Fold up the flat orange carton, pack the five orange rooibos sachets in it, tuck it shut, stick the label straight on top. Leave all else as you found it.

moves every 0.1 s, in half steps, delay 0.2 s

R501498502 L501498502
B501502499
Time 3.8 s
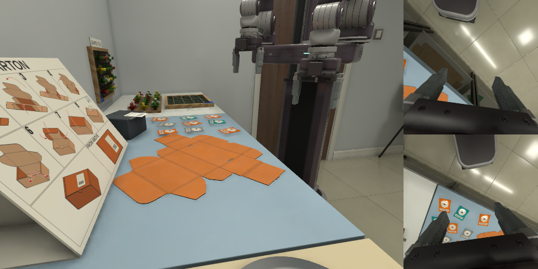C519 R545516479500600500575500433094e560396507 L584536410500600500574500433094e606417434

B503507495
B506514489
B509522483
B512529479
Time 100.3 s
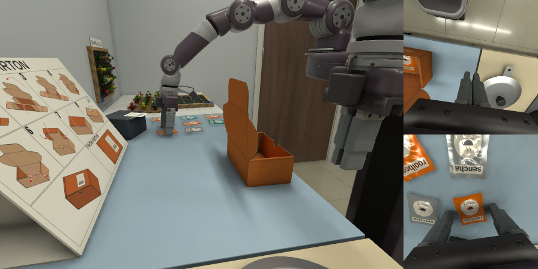C519 R467565442487599495535500406078e532469447 L552538320493600499515500401006e577415333

R501500502
R503502501
R503502501
hold
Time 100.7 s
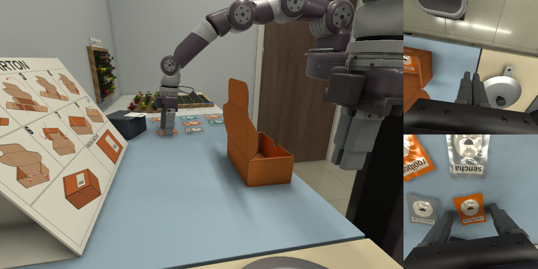C519 R467565442487599495535500406078e532470447 L552538320493600499515500401006e577415333

hold
R502498499500498500465
hold
R501498502
hold
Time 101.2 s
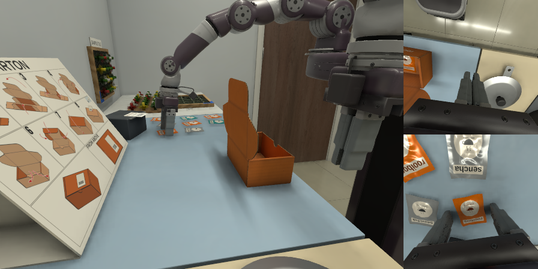C519 R467566442487599495536500407056e532470447 L552538320493600499515500401006e577415333

hold
hold
hold
R503498501501500502497
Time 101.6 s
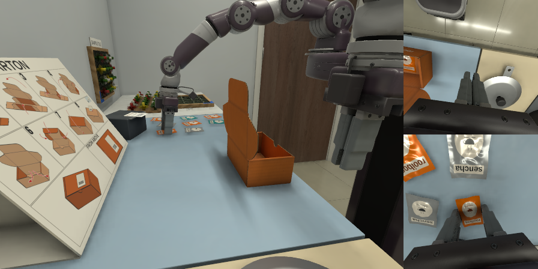C519 R467566442487599495536500407045e532470447 L552538320493600499515500401006e577415333

hold
hold
R503472501500500500496
R506426501500500500509
R508418502
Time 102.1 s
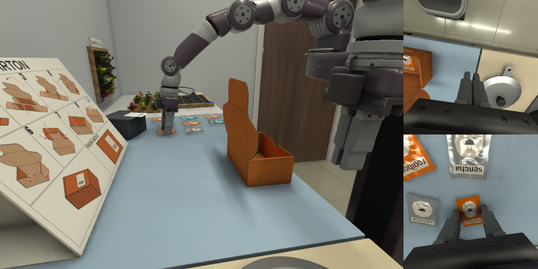C519 R467565442487599495536500407043e532467447 L552538320493600499515500401006e577415333

R507454503
hold
hold
hold
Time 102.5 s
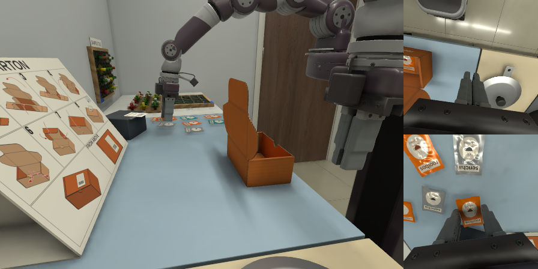C519 R468553442486599496536501407044e534458447 L552538320493600499515500401006e577415333

hold
R552494505500502500500
R602492510500504500500
R622486508500506500500
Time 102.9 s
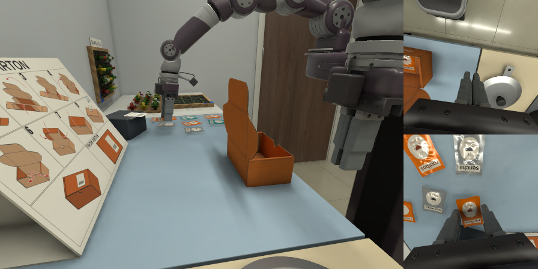C519 R468553442487599496536500407044e535454448 L552538320493600499515500401006e577415333

R622488501
R617488480501506497500
R611488460501508497500
R602486439501508497500
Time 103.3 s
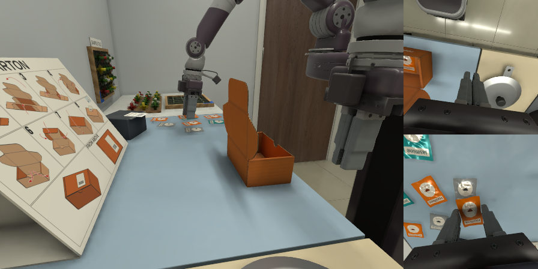C519 R494551442486599496532501405044e546437446 L552538320493600499515500401006e577415333

R591486425501508497500
R587486415501508497500
R586486414499506498500
R582484411499506498500
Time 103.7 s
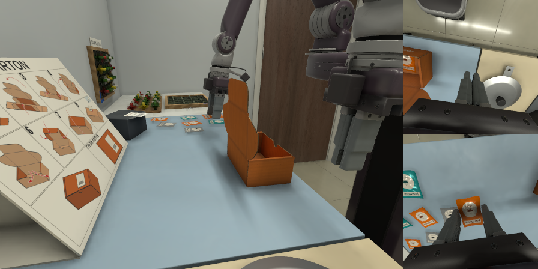C519 R514548428486599497526501403044e556429436 L552538320493600499515500401006e577415333

R578484409498508497500
R564486402498508497500
R550488393499506498500
R527488384499506498500
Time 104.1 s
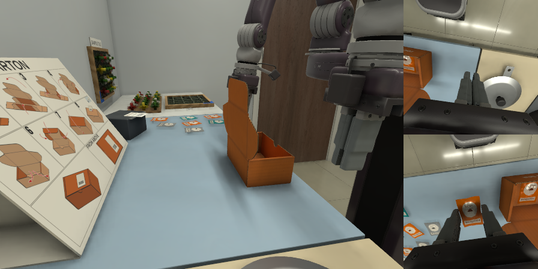C519 R530545408487599498521501402044e566425424 L552538320493600499515500401006e577415333

R506488382498506497500
R491488382498504497500
R487490390497504499500
R491494428
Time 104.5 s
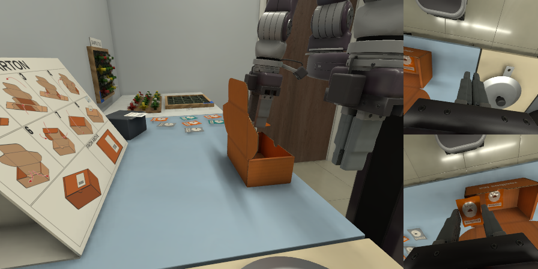C519 R534543384488599499516501401044e570429411 L552538320493600499515500401006e577415333

R498496472497500499500
hold
hold
R497524502
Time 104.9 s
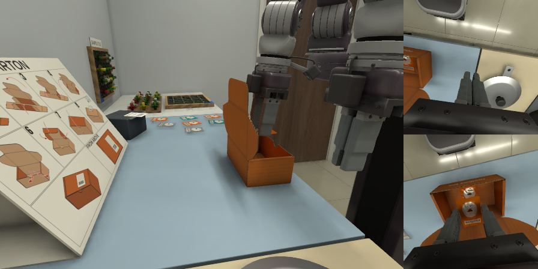C519 R532542371488599499515501401044e570432406 L552538320493600499515500401006e577415333

R494550502498500501500
R494560502
R494558502
R497558502
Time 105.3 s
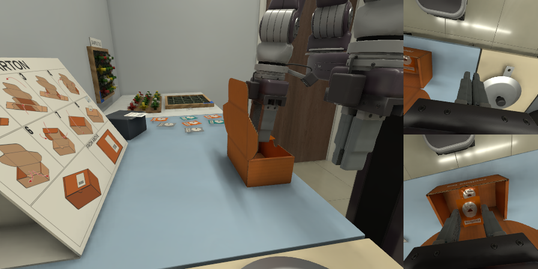C519 R531549371488599498515500401044e567439404 L552538320493600499515500401006e577415333

R498554501
R499534503
R501512502
hold
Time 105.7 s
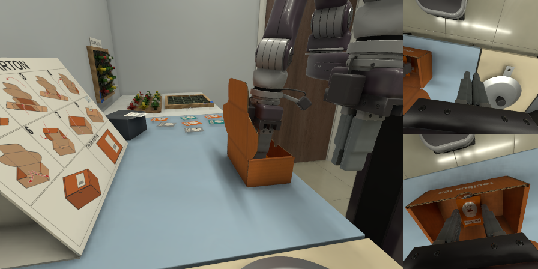C519 R530561371488599498515500401044e565447402 L552538320493600499515500401006e577415333

hold
R501496502500500500534
hold
hold
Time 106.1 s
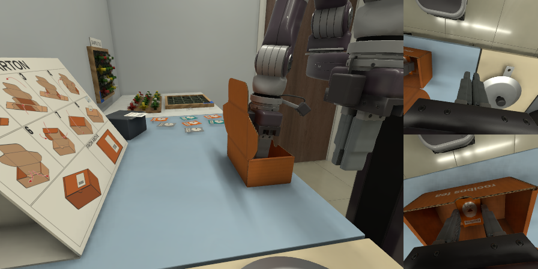C519 R530562371488599498515500401044e565447402 L552538320493600499515500401006e577415333

hold
hold
hold
hold
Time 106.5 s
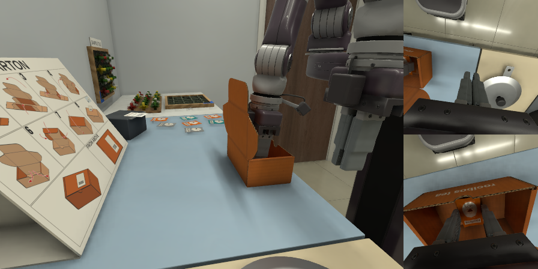C519 R530562371488599498515500401068e565447402 L552538320493600499515500401006e577415333

hold
R501492502
R503452505
R504412509
R501408526500498500500
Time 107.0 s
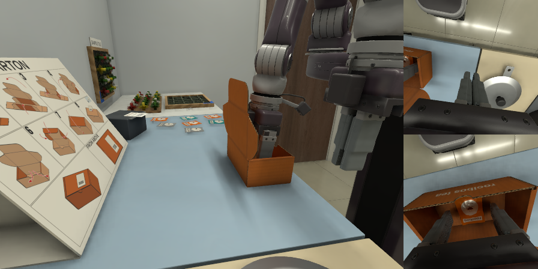C519 R530560371488599498515500401078e566444403 L552539320493600499515500401006e577415333

R497430548501494497500
R486462575501492497500
R479484600502492496500
R477500611502490496500
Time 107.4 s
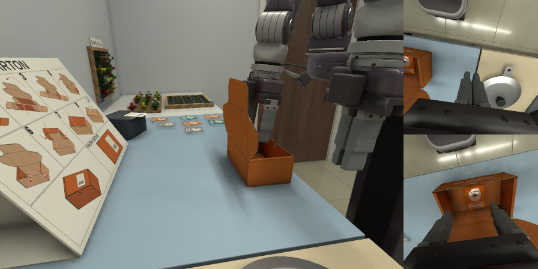C519 R530543379488599497518499402078e567430412 L552538320493600499515500401006e577415333

R476506616502488496500
R476510619503488498500
R473510619503490498500
R469510617503490498500
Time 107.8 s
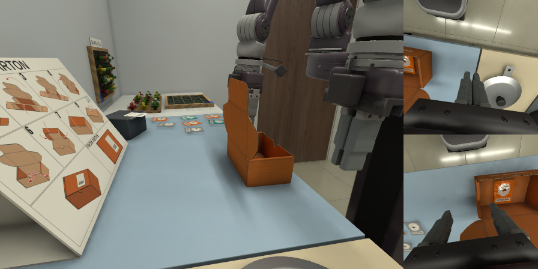C519 R525544402492600497526499403078e562427425 L552538320493600499515500401006e577415333

R459510613502488496500
R449510609502488496500
R438510604503490498500
R431510601503490498500
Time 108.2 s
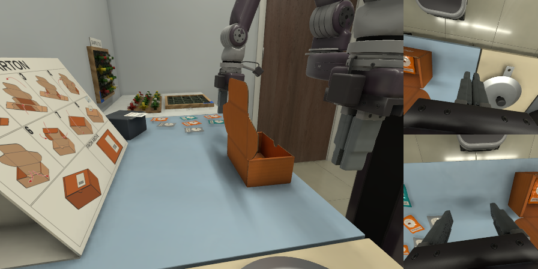C519 R517546426495600497534499406078e554429439 L552538320493600499515500401006e577415333

R428510596503488498500
R427510595504488499500
R425510596504490499500
R426508593503490498500
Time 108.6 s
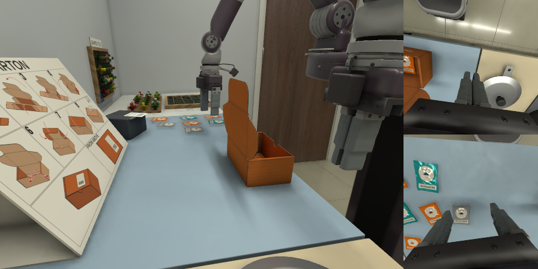C519 R503549447498600497542499409078e545437451 L552538320493600499515500401006e577415333

R429508588503490498500
R457506557503492501500
R486500522
hold
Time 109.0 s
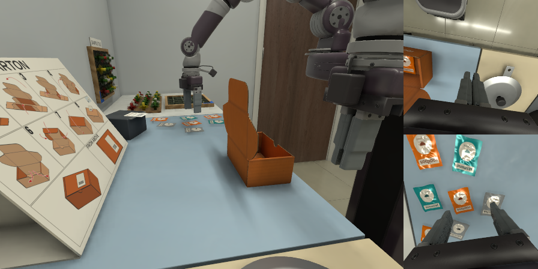C519 R488551466501600499548499412078e539447460 L552538320493600498515500401006e577415333

hold
hold
hold
R500500500
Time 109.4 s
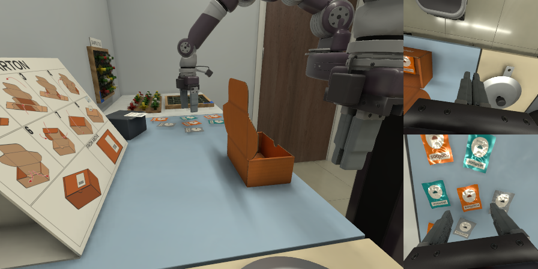C519 R487551467500600499549500413078e539447461 L552538320493600499515500401006e577415333

hold
R500498500
hold
hold
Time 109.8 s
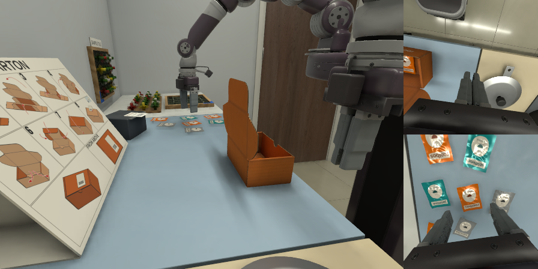C519 R487551467500600500549500413078e539447461 L552538320493600499515500401006e577415333

hold
R507524503
R510552508
R510562508
R505558504
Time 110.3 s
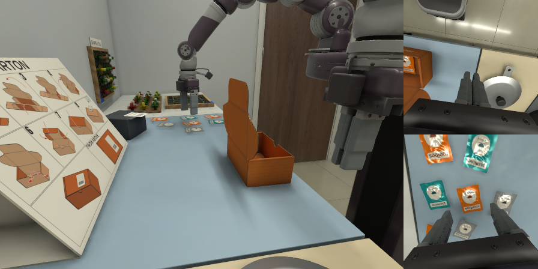C519 R488557468500600499549500413078e538451461 L552538320493600499515500401006e577415333

R506540501500498500500
R503518501
hold
R502500499
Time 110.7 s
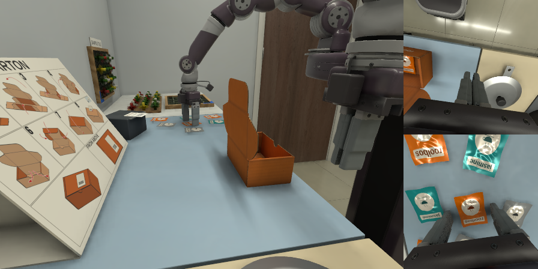C519 R488566468500600499550499413078e536457462 L552538320493600498515500401006e577415333

hold
hold
R502498499500500500465
hold
hold
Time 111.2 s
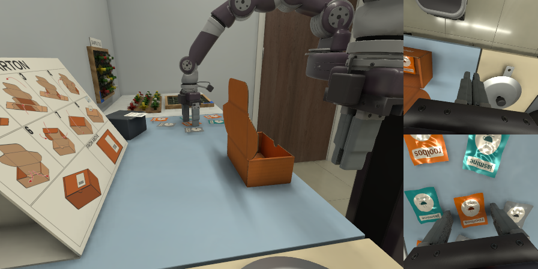C519 R488566468500600500550500413078e536458462 L552538320493600499515500401006e577415333

R503490501
R505454497
R513420486498502501500
R530422459498506501500
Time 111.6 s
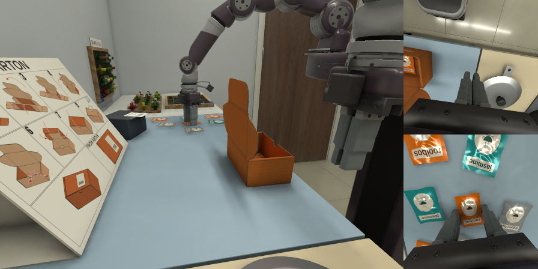C519 R489564468500600500550500413045e537454461 L552538320493600498515500401006e577415333

R549446430499508503500
R561468409499510503500
R569480396498512501500
R571486392497514502500
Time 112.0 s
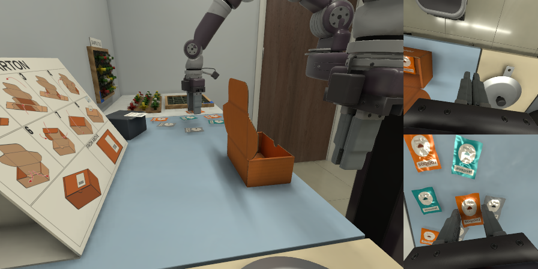C519 R495551457497600499546501411044e544439453 L552538320493600498515500401006e577415333

R572488394497512502500
R574488393497512502500
R574490393497512502500
R574490393497512502500
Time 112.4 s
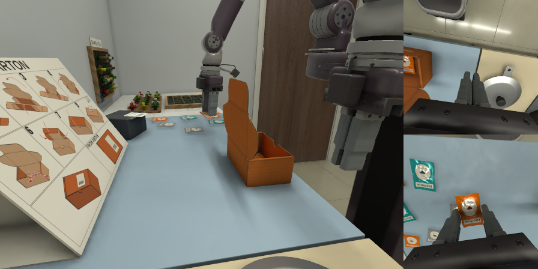C519 R510548434495600499537501407045e552431439 L552538320493600499515500401006e577415333

R573488391497514502500
R570488391497514502500
R563488388497512502500
R544488382497512502500
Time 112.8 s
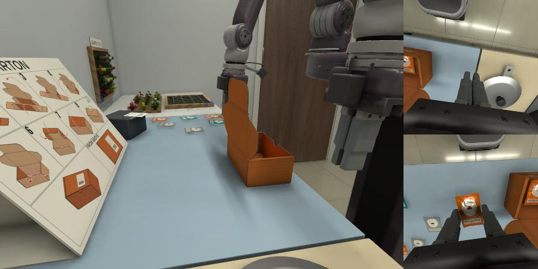C519 R525545411491600499528501404045e562427425 L552538320493600499515500401006e577415333

R528488376497512502500
R512488373497512502500
R499488379497510502500
R496492425496506501500
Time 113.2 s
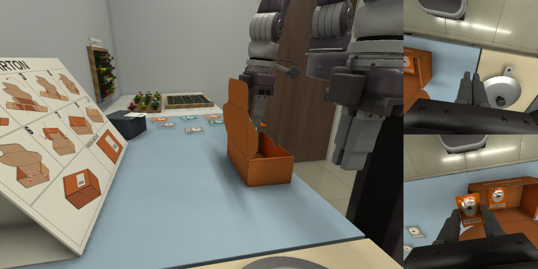C519 R532543385489599499519501402045e569430411 L552538320493600499515500401006e577415333

R499496474
hold
hold
hold
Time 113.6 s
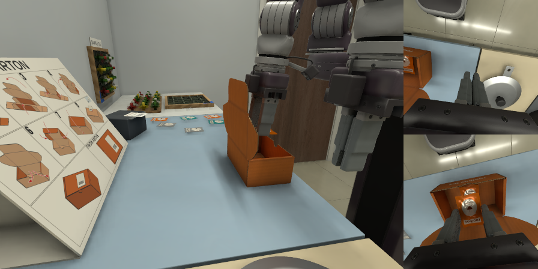C519 R531542372488599498515500401045e570432407 L552538320493600499515500401006e577415333

R503500501
R500512500
R497534502
R497550502
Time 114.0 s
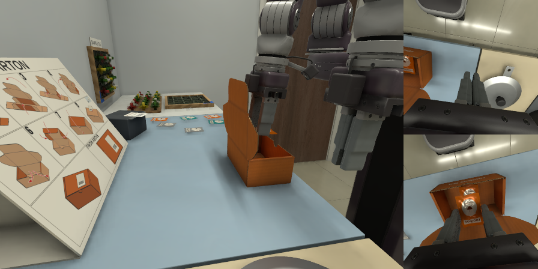C519 R531542371488599498515499401045e569433406 L552538320493600499515500401006e577415333

R496556501
R496556501
R498556501
R499542503
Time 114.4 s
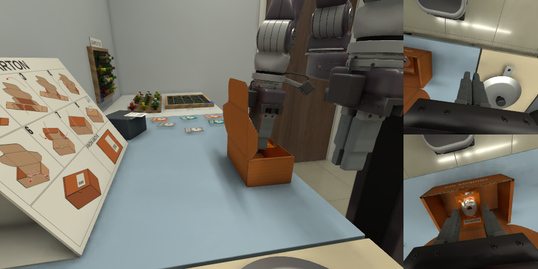C519 R530554371488599498515500401045e566442403 L552538320493600499515500401006e577415333

R501520502
hold
hold
hold
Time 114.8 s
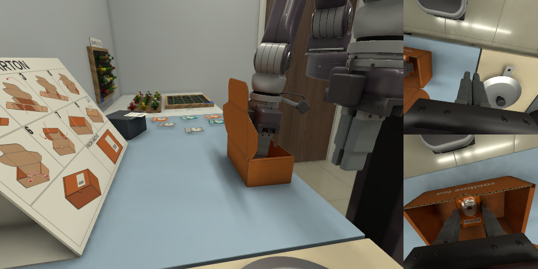C519 R530561371488599498515499401045e565447402 L552538320493600499515500401006e577415333

hold
hold
R502496503
hold
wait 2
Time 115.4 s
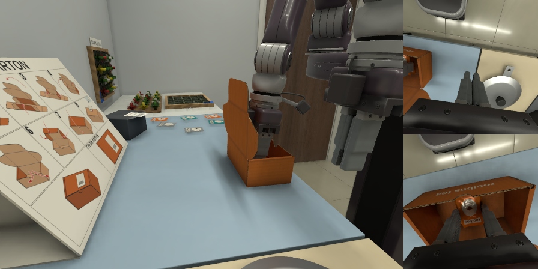C519 R530561371488599497515499401045e565446402 L552538320493600499515500401006e577415333

R501498502500500500534
hold
hold
hold
R502474503
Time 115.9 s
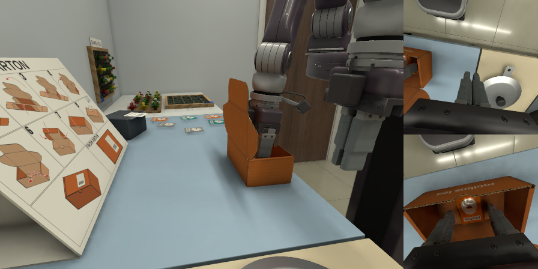C519 R530561371488599498515499401079e565446402 L552538320493600499515500401006e577415333

R505428507
R504408519500498500500
R499422540
R492452569502496499500
